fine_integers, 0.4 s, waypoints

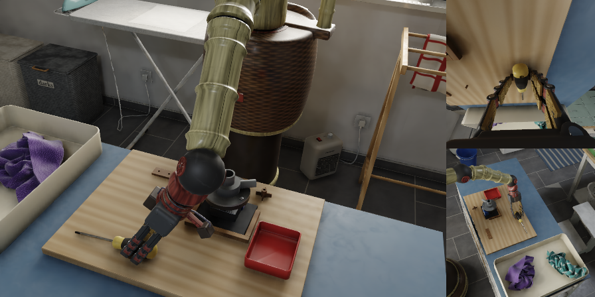R 798 56 51, 5 -50 -87, 99 11 0, 51. Camera 1292 458 759, -74 -33 -59, -44 90 4
79847,5554,5096,18143,20164,-4824,5116

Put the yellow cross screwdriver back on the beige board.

79414,5705,7003,18246,20275,-4706,2985
